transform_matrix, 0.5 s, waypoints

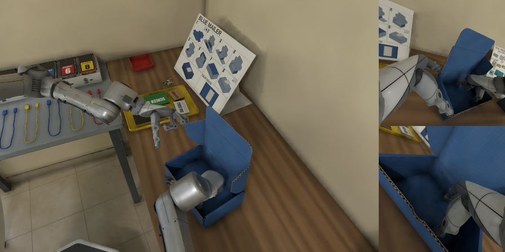R 623 -84 17, 1 0 -100, 92 39 1, 53, tips 11 3 133, 15 96 135, 7 47 76, -11 44 67. L 602 97 136, 0 -81 -58, -100 0 0, 104, tips 9 10 133, 25 -113 135, 7 -113 135, -11 -44 71. Base. Camera 372 -407 795, 34 59 -74, 86 -50 -1
right matrix: -0.385 0.923 0.009 0.623 0.923 0.385 -0.002 -0.084 -0.005 0.007 -1.000 0.017; gripper: 0.053; thumb: 0.011 0.003 0.133; index: 0.015 0.096 0.135; middle: 0.007 0.047 0.076; ring: -0.011 0.044 0.067
left matrix: -0.005 -1.000 0.000 0.602 -0.580 0.003 -0.814 0.097 0.814 -0.004 -0.580 0.136; gripper: 0.104; thumb: 0.009 0.010 0.133; index: 0.025 -0.113 0.135; middle: 0.007 -0.113 0.135; ring: -0.011 -0.044 0.071
base: 0.000 0.000 0.000

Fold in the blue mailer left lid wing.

right matrix: -0.379 0.925 0.008 0.621 0.925 0.379 0.004 -0.085 0.000 0.009 -1.000 -0.005; gripper: 0.038; thumb: 0.011 0.007 0.134; index: 0.016 0.095 0.136; middle: 0.007 0.047 0.078; ring: -0.011 0.044 0.069
left matrix: 0.134 -0.972 0.191 0.613 -0.561 -0.233 -0.794 0.029 0.817 -0.001 -0.576 0.134; thumb: 0.009 0.011 0.133; index: 0.027 -0.112 0.135
